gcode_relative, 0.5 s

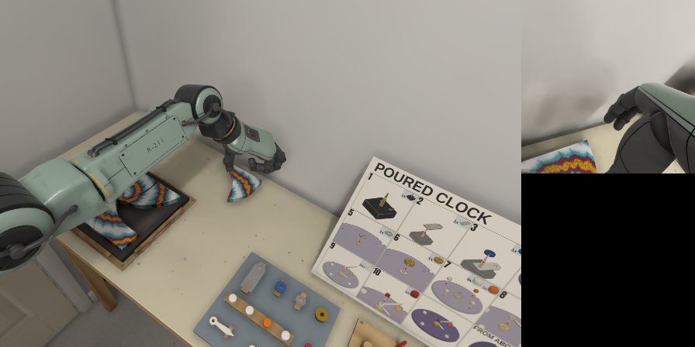R 809 -242 105, 14 7 -99, 51 -86 2, 86, tips 19 3 149, 31 108 150, 9 109 150, -13 49 80. Base. Camera 275 -402 666, 67 16 -73, 35 -93 12

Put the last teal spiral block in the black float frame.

G91 G1 X0.3 Y-0.5 Z-39.6 A0.0 B0.0 C0.0 S86.3
